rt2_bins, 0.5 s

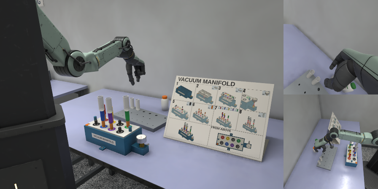R 522 -571 205, 4 -4 -100, 62 -78 6, 22, tips 19 28 148, 20 85 150, 8 52 89, -13 48 80. Base. Camera -722 -107 545, 88 -35 -31, -39 -92 -6

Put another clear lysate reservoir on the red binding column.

0 136 123 68 128 128 128 208 128 128 128 128 128 128 128 128 128 128 128 128 128 128 128
